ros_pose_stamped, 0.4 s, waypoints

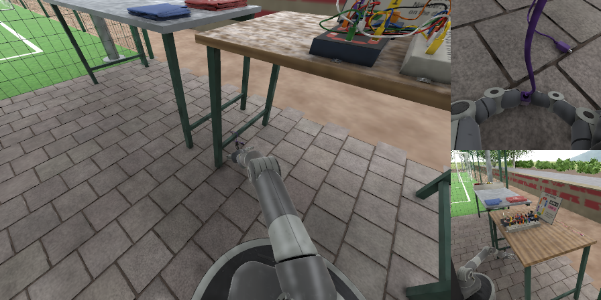R 872 362 25, 68 34 -65, 49 -87 6, 9, tips 0 -18 159, 30 124 158, 0 14 161, -30 120 162. Base. Head 17 46. Camera 17 181 969, 67 21 -72, 30 -96 0
pose: {position: {x: 0.8716, y: 0.3618, z: 0.0254}, orientation: {x: -0.875, y: -0.245, z: -0.409, w: 0.079}}
gripper: {position: 0.0093}
thumb: {thumb_x: 0.0000, thumb_y: -0.0183, thumb_z: 0.1587}
index: {index_x: 0.0303, index_y: 0.1238, index_z: 0.1579}
middle: {middle_x: 0.0000, middle_y: 0.0144, middle_z: 0.1612}
ring: {ring_x: -0.0303, ring_y: 0.1196, ring_z: 0.1616}
base: {forward: 0.0000, left: 0.0000, turn_left: 0.000}
head: {pan: 0.301, tilt: 0.798}

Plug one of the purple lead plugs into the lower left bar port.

pose: {position: {x: 0.8715, y: 0.3618, z: 0.0251}, orientation: {x: -0.875, y: -0.245, z: -0.409, w: 0.079}}
gripper: {position: 0.0000}
thumb: {thumb_x: 0.0000, thumb_y: 0.0061, thumb_z: 0.1420}
index: {index_x: 0.0303, index_y: 0.1119, index_z: 0.1668}
middle: {middle_x: 0.0000, middle_y: -0.0223, middle_z: 0.1314}
ring: {ring_x: -0.0303, ring_y: 0.1102, ring_z: 0.1679}
base: {forward: 0.0001, left: 0.0000, turn_left: -0.001}
